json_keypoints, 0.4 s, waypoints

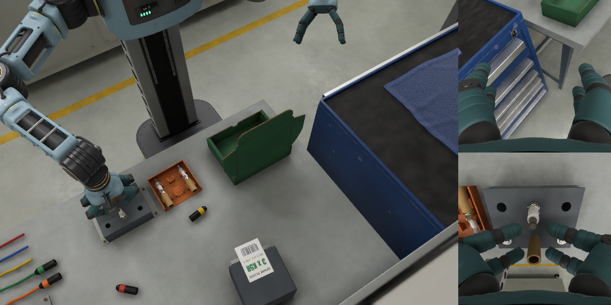R 527 -357 66, 0 1 -100, 0 -100 -1, 27, tips 19 -21 109, 19 21 109, -19 22 109, -19 -21 109. L 391 380 140, 63 -49 -60, -73 -65 -22, 112, tips 19 66 131, 19 -66 131, -19 -66 131, -19 66 131. Base. Camera 1015 -265 935, -46 23 -86, 51 86 -5
{"right": {"points": [526.5, -357.8, 186.0, 526.5, -333.8, 66.1, 526.7, -380.3, 65.8], "thumb": [18.6, -21.5, 109.3], "index": [18.6, 21.2, 109.4], "middle": [-18.6, 21.5, 109.4], "ring": [-18.6, -21.5, 109.2]}, "left": {"points": [315.6, 438.7, 212.2, 343.2, 336.8, 125.0, 438.7, 422.6, 154.6], "thumb": [18.6, 66.1, 131.0], "index": [18.6, -66.2, 131.0], "middle": [-18.6, -66.2, 131.0], "ring": [-18.6, 66.2, 131.0]}, "base": [0.0, 0.0, 0.000]}

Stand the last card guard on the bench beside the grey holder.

{"right": {"points": [526.5, -357.9, 186.0, 526.6, -342.2, 66.1, 526.7, -372.0, 66.0], "thumb": [18.6, -12.5, 109.3], "index": [18.6, 12.6, 109.4], "middle": [-18.6, 12.9, 109.4], "ring": [-18.6, -12.8, 109.2]}, "left": {"points": [315.6, 438.8, 212.2, 343.2, 336.9, 125.1, 438.7, 422.6, 154.6]}}
